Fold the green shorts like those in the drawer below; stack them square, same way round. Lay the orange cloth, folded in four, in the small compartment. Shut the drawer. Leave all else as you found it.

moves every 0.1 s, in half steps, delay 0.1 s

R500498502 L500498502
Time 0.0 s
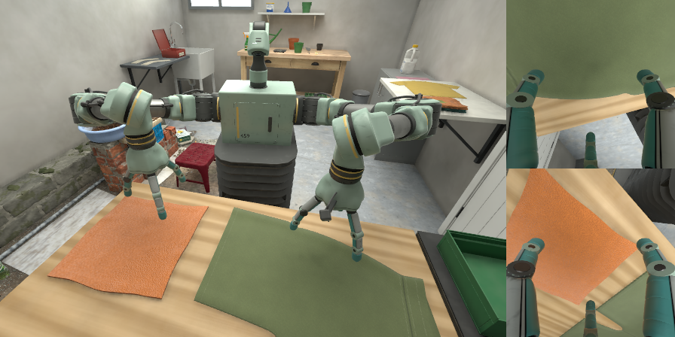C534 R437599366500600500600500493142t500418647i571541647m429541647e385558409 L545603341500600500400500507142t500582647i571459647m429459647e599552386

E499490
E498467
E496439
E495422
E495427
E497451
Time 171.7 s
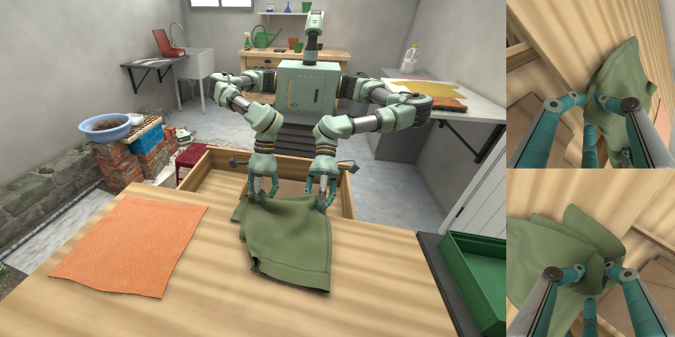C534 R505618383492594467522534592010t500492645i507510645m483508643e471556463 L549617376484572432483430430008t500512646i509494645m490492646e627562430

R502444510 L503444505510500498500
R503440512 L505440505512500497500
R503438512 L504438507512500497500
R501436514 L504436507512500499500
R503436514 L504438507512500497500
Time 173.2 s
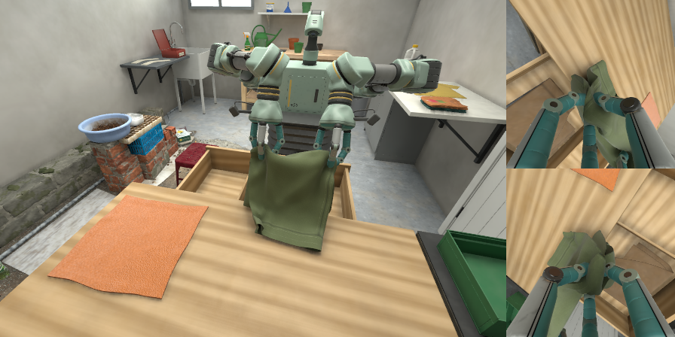C534 R507581391492595468522533592010t500492645i506510645m482508643e473532469 L552580380488586451480449416008t500512646i509493645m491492646e624537435

R503440522502500500500 L506438517508500498500
R503440522 L506440517508500498500
R505440523502500500500 L506440519510500498500
R506440525504500499500 L509438521512500497500
R506438527 L510436524512500497500
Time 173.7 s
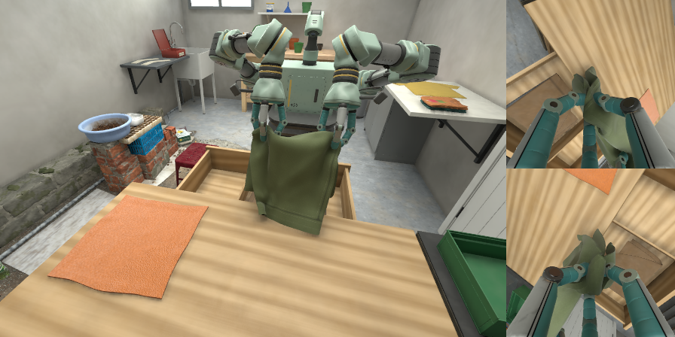C534 R508568395493595470522531593010t500492645i506510645m482508643e475525472 L553567384489590457479456413008t500512646i509493645m491492646e622529438

R507436531504500499500 L513436530512500497500
R510436535506500499500 L513438532512500497500
R510444537 L514446534512500497500
R510456535506502499500i469475468 L512460534512500497500
R508482535 L512484534510500498500
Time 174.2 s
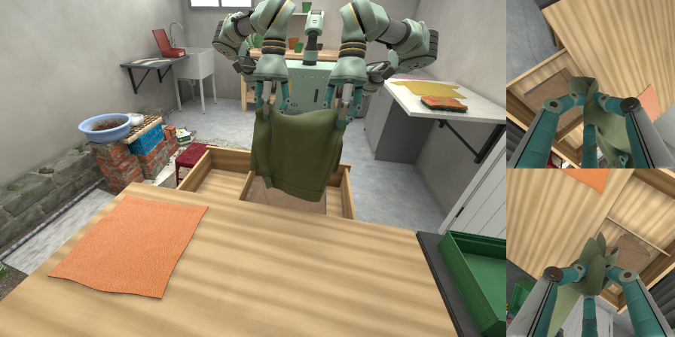C534 R510556401494596473522527594010t500492645i506511645m482507643e478517476 L555556390491593465478464409007t500512646i509493645m491492646e620520443

R506506536 L510508535508500498500
R506532537 L510534535506498499500
R506548536500500500500 L508550533506498499500
R504558528 L506558525
R502562518 L504560518504500499500
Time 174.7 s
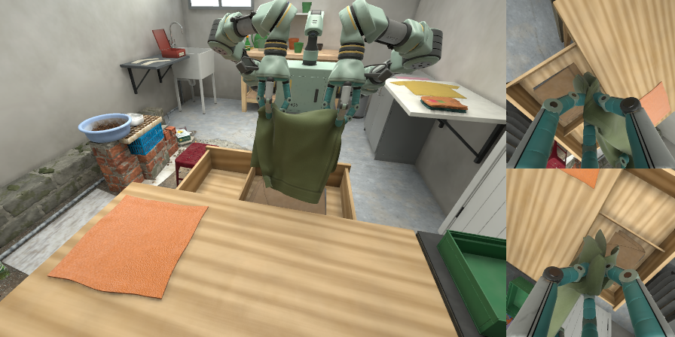C534 R511562408494596474523526594010t500492645i506511645m482507643e472519478 L557562397493595469478468408007t500512646i509493645m491492646e624523442

R500560510 L502558510
R501560506 L503558505
R499556504 L502554502
R500552502 L502552502
R498544502 L500544502
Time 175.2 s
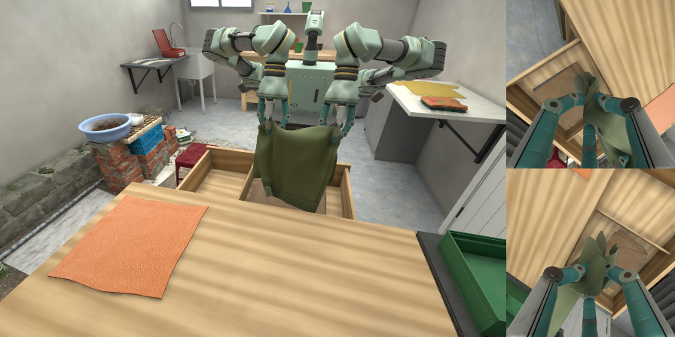C534 R512575409494597475523526594010t500492645i506511645m482507643e467526476 L557575398493595470478470407007t500512646i509493645m491492646e627529439

R498534502 L501534504
R498520502 L503520503
hold
L502500502
hold
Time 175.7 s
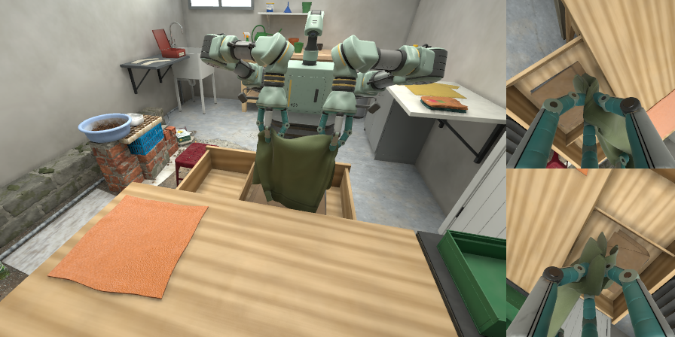C534 R512580409494596474523526594010t500492645i506511645m482507643e466528475 L557579398493595470478470407007t500512646i509493645m491492646e628532437

hold
hold
L500498502
hold
hold
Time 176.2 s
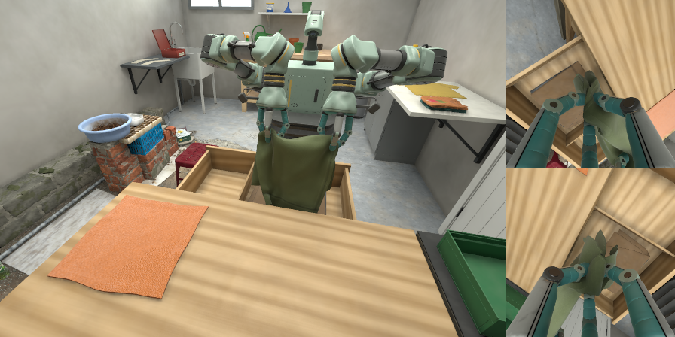C534 R512580409494597474523526594010t500492645i506511645m482507643e466528475 L557579398493595470478470407007t500512646i509493645m491492646e628532437

hold
hold
hold
hold
hold
